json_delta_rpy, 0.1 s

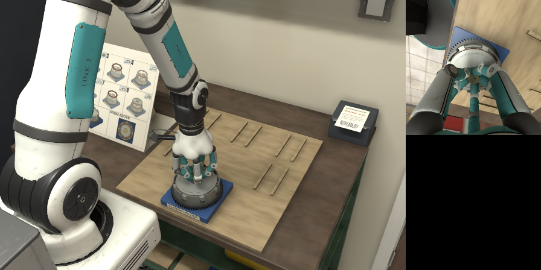R 442 1 98, 0 1 -100, 85 -53 0, 17, tips 0 -16 146, 15 -8 146, 12 12 145, -8 15 146, -16 -5 145. Base. Camera -191 -444 845, 65 43 -63, 51 -86 -5

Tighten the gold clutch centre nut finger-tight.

{"arm": {"rotation": {"roll": -0.3, "pitch": 0.3, "yaw": -11.0}, "grip": 0.02, "thumb": {"thumb_x": 0.0, "thumb_y": 1.0, "thumb_z": -1.0}, "index": {"index_x": -1.0, "index_y": 0.9, "index_z": -1.0}, "middle": {"middle_x": -0.9, "middle_y": 0.0, "middle_z": -1.0}, "ring": {"ring_x": 0.1, "ring_y": -0.9, "ring_z": -1.0}, "little": {"little_x": 1.1, "little_y": 0.0, "little_z": -1.1}}}
